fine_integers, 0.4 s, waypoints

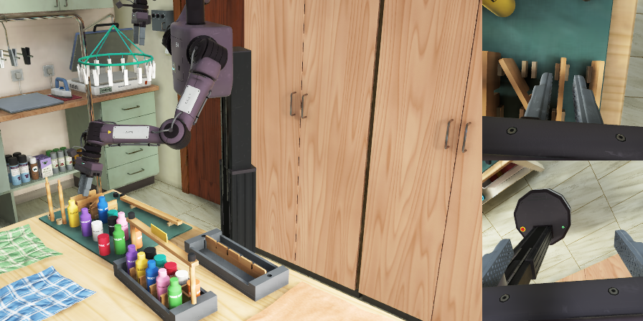R 223 -285 565, 12 6 -99, 2 -100 -6, 110. L 541 109 79, 31 15 -94, 44 -90 0, 22. Base. Camera 636 1920 827, -35 -87 -34, -93 37 0
22266,-28469,56513,-30751,-198,-1856,11000,54091,10911,7885,-29428,-6832,-5212,2193,0,0,0

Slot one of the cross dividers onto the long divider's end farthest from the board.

22283,-28498,56505,-30752,-197,-1851,11000,54092,10990,4170,-29426,-6825,-5209,2193,0,6,-1
